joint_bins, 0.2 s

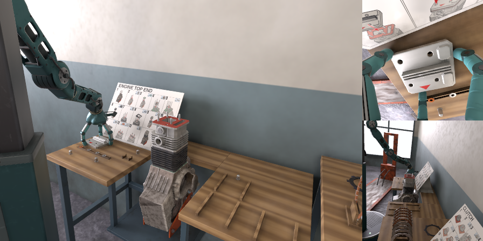R joints 29 30 40 22 -33 147, 527 -221 15, 0 0 -100, -98 18 0, 118, tips 0 -68 153, 61 35 153, -56 32 152. Torso joints 776. Base. Camera -592 -230 485, 89 -33 -32, -34 -94 4

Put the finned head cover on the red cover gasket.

128 128 127 128 128 128 169 128 148 127 100 112 127 153 114 125 128 128 128 128
